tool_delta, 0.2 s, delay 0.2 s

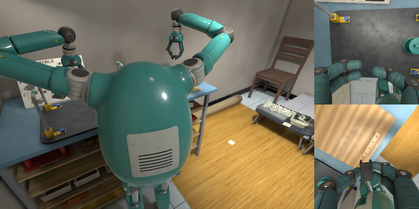R 112 321 1087, -1 100 0, 93 1 -36, 18, tips 0 -18 144, 12 17 146, -12 17 146. L -444 368 827, -16 98 10, 88 10 47, 18, tips 0 18 129, 12 -17 131, -12 -17 131. Base. Camera 1466, -1 54 84, 100 1 0

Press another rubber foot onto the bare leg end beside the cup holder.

R500500500500500500485t500529485i500476489m500477489 L500500500t500500500i500500500m500501500 B499495523
